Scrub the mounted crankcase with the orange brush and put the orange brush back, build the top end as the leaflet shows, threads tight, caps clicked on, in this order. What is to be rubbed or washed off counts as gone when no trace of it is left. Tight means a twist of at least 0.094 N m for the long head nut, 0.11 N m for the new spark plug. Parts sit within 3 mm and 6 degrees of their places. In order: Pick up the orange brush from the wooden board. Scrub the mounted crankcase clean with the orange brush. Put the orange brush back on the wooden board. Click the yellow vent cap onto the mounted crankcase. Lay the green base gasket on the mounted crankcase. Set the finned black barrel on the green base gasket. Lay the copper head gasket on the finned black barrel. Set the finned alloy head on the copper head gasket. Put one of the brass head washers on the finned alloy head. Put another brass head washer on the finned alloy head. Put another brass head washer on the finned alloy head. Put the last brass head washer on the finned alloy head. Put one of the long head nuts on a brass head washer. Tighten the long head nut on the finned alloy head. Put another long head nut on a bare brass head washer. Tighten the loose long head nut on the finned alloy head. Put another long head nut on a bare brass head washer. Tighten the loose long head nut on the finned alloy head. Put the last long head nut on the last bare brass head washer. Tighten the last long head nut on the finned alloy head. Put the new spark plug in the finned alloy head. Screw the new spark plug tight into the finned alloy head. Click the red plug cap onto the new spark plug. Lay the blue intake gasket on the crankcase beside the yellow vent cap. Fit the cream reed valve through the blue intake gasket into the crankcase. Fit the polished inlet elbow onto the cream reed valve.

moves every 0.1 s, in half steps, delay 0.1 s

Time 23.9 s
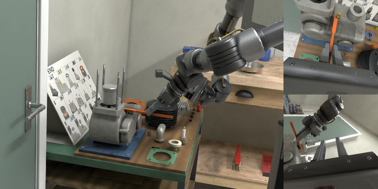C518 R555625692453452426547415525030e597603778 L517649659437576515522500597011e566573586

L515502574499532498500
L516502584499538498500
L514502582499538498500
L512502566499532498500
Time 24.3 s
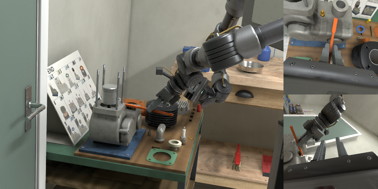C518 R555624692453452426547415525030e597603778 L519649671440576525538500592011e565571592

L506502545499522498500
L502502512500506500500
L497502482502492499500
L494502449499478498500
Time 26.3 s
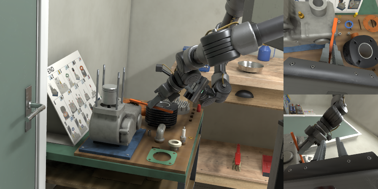C518 R555625692453452426547415525030e597603778 L521649680444576533551500586011e564570596

L482500430499468498500
L480500418499464498500
L478502419499464498500
L482502436500470500500
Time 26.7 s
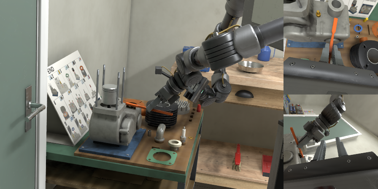C518 R555625692453452426547415525030e597603778 L517649667439576522533499594011e566572589

L485502454497478499500
L482500468
L481500477
L497502482
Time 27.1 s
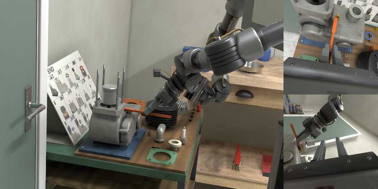C518 R555624692453452426547415525030e597603778 L514649659437576514522500598011e566573586

L521502488e501498485
L536502489
L534502489
L509502495
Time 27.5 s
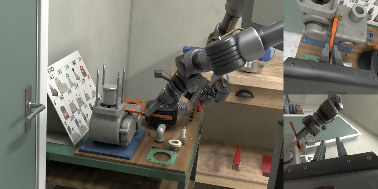C518 R555625692453452426547415525030e597603778 L518649657437576514522500598011e567573583

L481500501
L463500505
L464502507500498500500
L487502500
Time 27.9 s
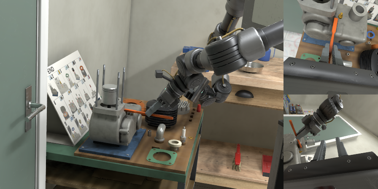C518 R555625692453452426547415525030e597603778 L515649658437577514522500598011e566572585

L517502494
L534502489
L534500489
L509500495
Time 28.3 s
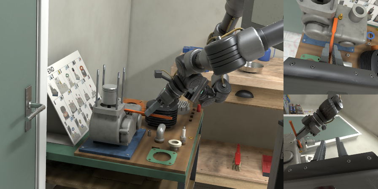C518 R555625692453452426547415525030e597603778 L518649657437576514522500598011e567573583

L482502503
L464502507
L464502507
L487500500
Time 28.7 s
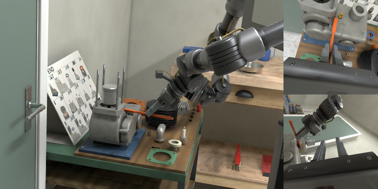C518 R555625692453452426547415525030e597603778 L515649658437576514522500598011e566572585

L515502494
L534502489
L536500489
L525500493
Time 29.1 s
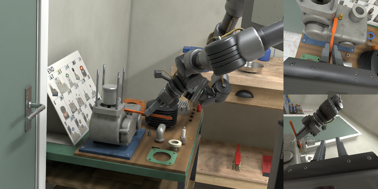C518 R554625692453452426547415525030e597603778 L517649657437576514522500598011e566573584

hold
hold
hold
L485502501
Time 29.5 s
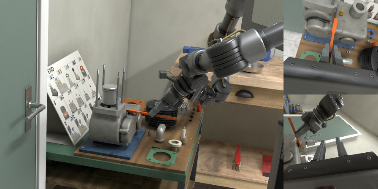C518 R555625692453452426547415525030e597603778 L520649656437576514522500598011e567574583

L472500504
L462500506
L464500507
L489502500
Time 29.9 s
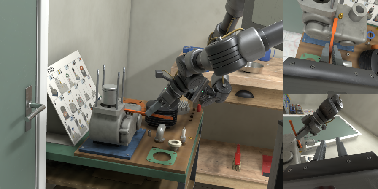C518 R555624692453452426547415525030e597603778 L516649657437576514522500598011e566573585

L517502494
L536502489
L534500489
L511500496
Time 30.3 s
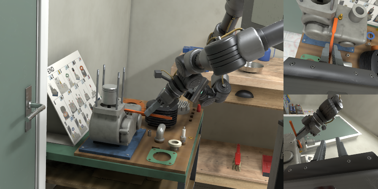C518 R554625692453452426547415525030e597603778 L517649657437576514522500598011e567573584

L482502503
L464502507
L462502508
L486502509
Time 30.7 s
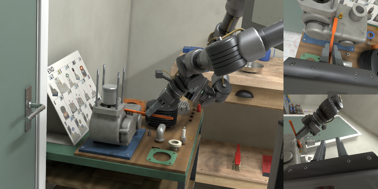C518 R555625692453452426547415525030e597603778 L515649658437576514522500598011e566572585

L511502513
L521500522500504500500
L519500533499512498500
L515500552499522498500
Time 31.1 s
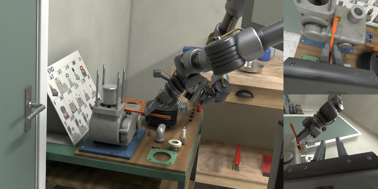C518 R555625692453452426547415525030e597603778 L516649660437576515523500597011e566573588

L517502568499530498500
L519502578502536499500
L518502577502536499500
L515500563501530497500
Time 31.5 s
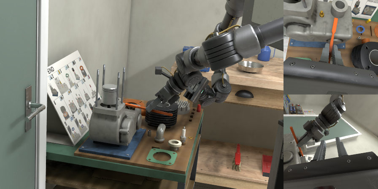C518 R555625692453452426547415525030e597603778 L518649671440576525539500592011e565571593

L511498545499522498500
L504484522500512500500
L500466511
L493448509500504500500
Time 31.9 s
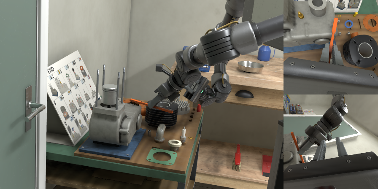C518 R555625692453452426547415525030e597603778 L521648681445577534553500585011e564569597

L489444517500504500500
L484450521500506500500
L485464523
L490480512500504500500
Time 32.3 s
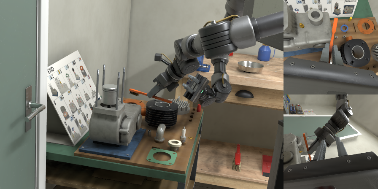C518 R555625692453452426547415525030e597603778 L518638684446576536556500583011e561562599

L496492506
hold
hold
L505494492509500496500
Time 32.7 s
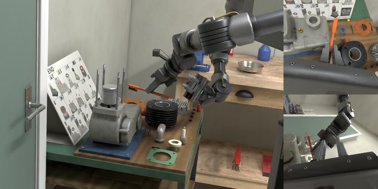C518 R554625692453452426547415525030e597603778 L517636685447576537557500582011e561562599

L511486485521500494500
L520472469541502489500
R500500496 L533460456558504485500
R499498485 L539450445570506482500
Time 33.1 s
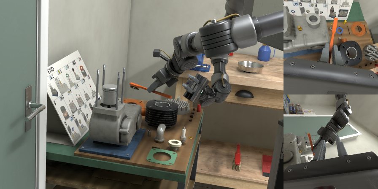C518 R554625692453452426547415525030e597603778 L520633682451572550556483581011e563565582

R497498474 L542444442578506481500e568552344
R491498452 L541440440580506481500
R485498437 L539438438580506481500
R480494424 L536438442577504482500
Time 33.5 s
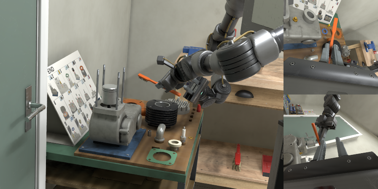C518 R553624686453452426547415525030e595606775 L528622671461544581554439559011e577575555

R480492424 L530446450568504483500
R480490429 L519462478551504487500
R478486442 L503478507529502493500
R477482455 L493492526514500497500
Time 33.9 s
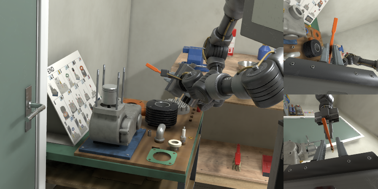C518 R549623671453452426547416525030e590610767 L533613663466512593547417528011e588584548

R477480466 L491498527
R480480469500498500500 L496502517
R482480468
R486484473
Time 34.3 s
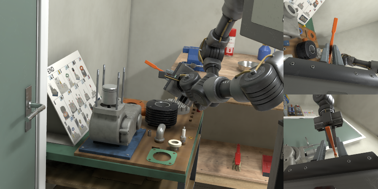C518 R545619665453451426547416525030e587611765 L532613668466509593547415526011e587585551

R490490485
L500502500
R498498501500500500470
R500500500
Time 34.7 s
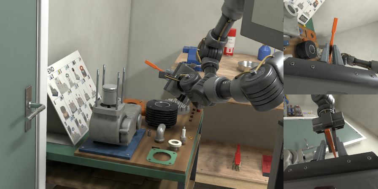C518 R543617662453452426547416526030e584611764 L532613667466509593546415526011e587585551

hold
hold
hold
hold
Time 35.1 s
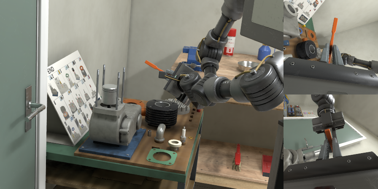C518 R543617661453452426547416525011e584611764 L532613667466509593546415526011e587585551

hold
hold
hold
L500500500501500502519
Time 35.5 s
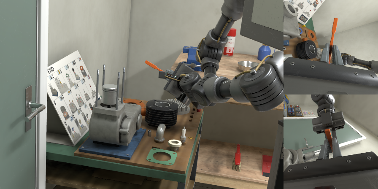C518 R543617662453452426547415525011e584611764 L532613667466509593546415526011e587585551

hold
hold
L500498500
R501500502 L501498497
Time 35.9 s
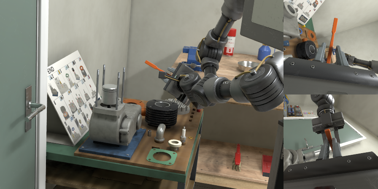C518 R543617662453452426547416526011e584611764 L532613667466509594547415525030e588586551

R509506512 L505498485
R514516525504500499500 L510498471
R518530549518502491500 L513500444
R518542570534504483500 L514504418
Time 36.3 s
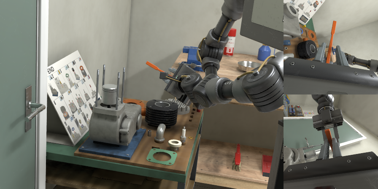C518 R545620666452456424545414522011e586609768 L533613662466509593547415525030e590584547

R515552591552506474500 L510512396e540472430
R513560602563508470500 L508516384e542470431
R510560607569508468500 L503520377
R512560607568508466500e477388586 L501520376
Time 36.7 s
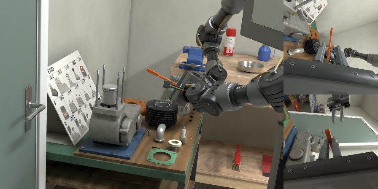C518 R548630682444491418531405490011e585596784 L535615643466509593547416526030e596581537

R513560608568508466500 L501520378
R514560610568508466500 L501520378
R514560617570508465500 L502520375
R514558618570508465500 L503520377
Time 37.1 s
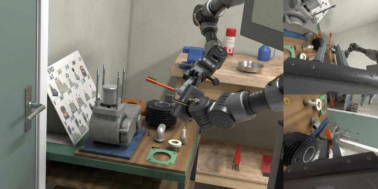C518 R550643706444546431505419442011e580570801 L535619616466509593547415525030e608575524

R517558620570508465500 L503522377
R517560615570508465500 L503522377
R517570596570508465500 L503522377
R514580578568508466500 L502520380
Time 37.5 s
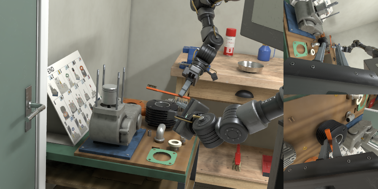C518 R553653726454579459489449415011e577559804 L536623596466509593547416525030e613573520

R509582548560508471500 L501518395
R505576526548506475500e455556459 L500514415
R504572511539504479500e448566447 L501512429
R498564507531504486500e455562448 L499510441
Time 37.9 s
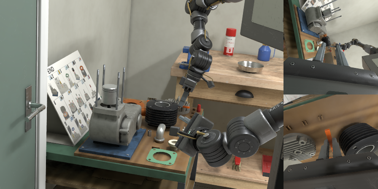C518 R555669736471596497478490403011e569567797 L537626574466509594547415525030e616573518

R500560504520502490500 L500508453
R502548499 L501504474
R502538499
R501522497 L502500499
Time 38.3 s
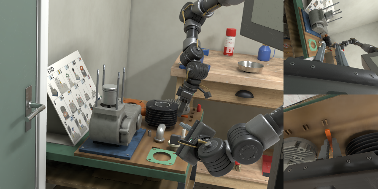C518 R555679736475597506477500403011e566575792 L537627568466509594547415525030e616573519

R501514497500500500515
hold
hold
hold
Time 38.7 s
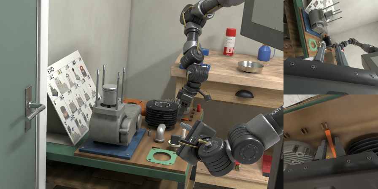C518 R555681736475597506477500403026e566577791 L537628568466509594547415525030e616573519

hold
R500482500
R500460500500502500506
R500430500497510497500
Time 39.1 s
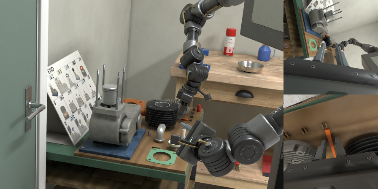C518 R555677736475597506477500403032e566575792 L537627568466509594547415525030e616573519

R501410497493520494500
R491398499488532492500
R480404503488540490500
R452426509486544486500
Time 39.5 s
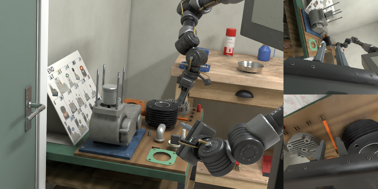C518 R554659736480598503460494409032e561566794 L537627568466509594547415525030e616573519

R423450512488546485500
R399470514486546486500
R389480512486546486500
R385488513484546487500
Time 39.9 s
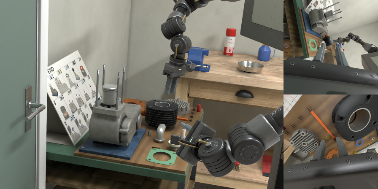C518 R537652738489599499434492426032e556558794 L537627568466509594547415525030e616573519

R386494509484546487500
R386504510485544489500e471500479
R388512510485544489500
R387522512487544488500
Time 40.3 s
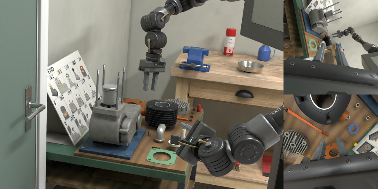C518 R515652740497599490414492450032e551557790 L537627568466509594547415525030e616573519

R388530510485544489500
R390536509485544489500
R393538510488544490500
R403540509490540491500
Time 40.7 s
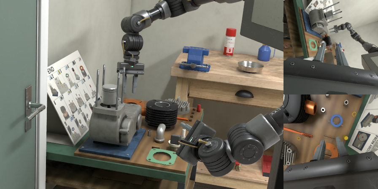C518 R494659742501598481402497478032e542564779 L537627568466509593547415525030e616573519

R417540507491534493500
R446538505494522496500
R472532504497512499500
R493526503
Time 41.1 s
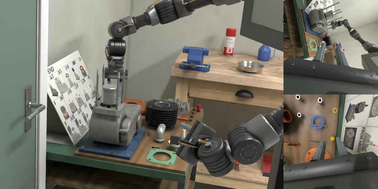C518 R482665742502597475400500495032e535568768 L536628568466509593547415525030e616573519

R499518503
R501510502
hold
hold
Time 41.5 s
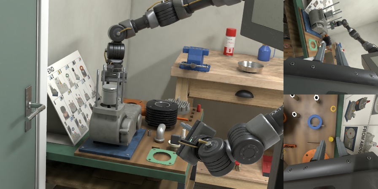C518 R482668743501597475400500496032e534571764 L537627568466509594547415525030e616573519

hold
hold
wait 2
L501500502
hold
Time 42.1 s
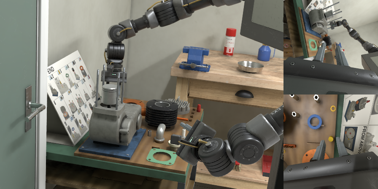C518 R482668743501597476400500496032e534571764 L537627568466509594547415525030e616573519

hold
L500498500
hold
hold
R500510500
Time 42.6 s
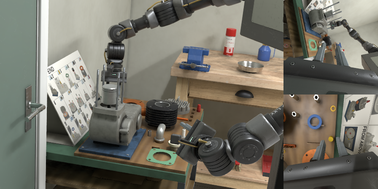C518 R482668743501597476400500496032e534571764 L537627568466509594547415525030e616573519

R502524499
R502542499
R502552499500498500500
R502548499
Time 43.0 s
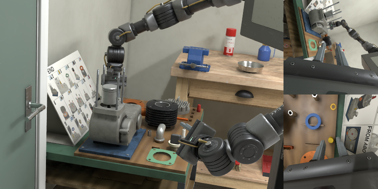C518 R482675743501597475400500495032e532574758 L537627568466509594547415525030e616573519

R500534500
hold
R500506500
hold
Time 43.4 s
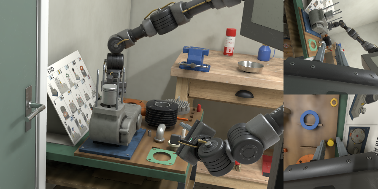C518 R482680743501597476400500495032e531577752 L537627568466509594547415525030e616573519

R500500500502500499468 L501500502
hold
hold
R500500500
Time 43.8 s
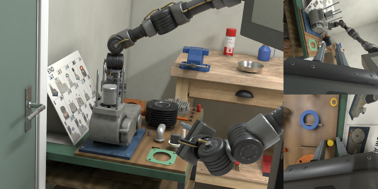C518 R482680743502597476400500495016e531577752 L537627568466509594547415525030e616573519

hold
hold
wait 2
R500486500
R501470497
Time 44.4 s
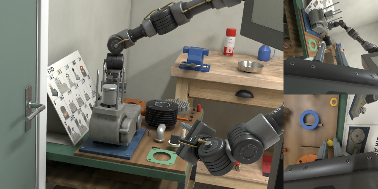C518 R482680743502597476400500495015e531576753 L537627568466509594547415525030e616573519

R510448486
R520436467498500501500
R530426444
R540424425
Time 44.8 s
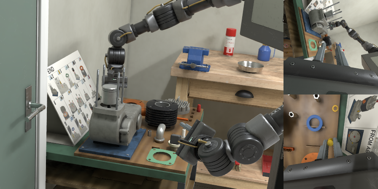C518 R483671740501597477400500495015e535573763 L537627568466509594547415525030e616573519

R545424410
R546426406e503478520
R544428407
R540432406
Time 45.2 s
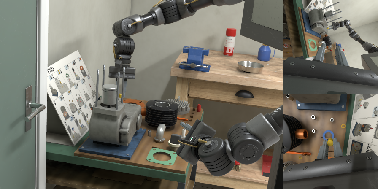C518 R491657725500597476400499495015e538569772 L537627568466509594547415525030e616573519

R528440404e471482474
R518448399e456474457
R503456394e446466441
R493466390e444472425
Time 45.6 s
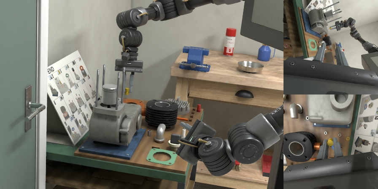C518 R497644704501597476400499495015e531563765 L537627568466509594547415525030e616573519

R481474386e443476410
R472480385e448480400
R468486392e456486399
R470490402
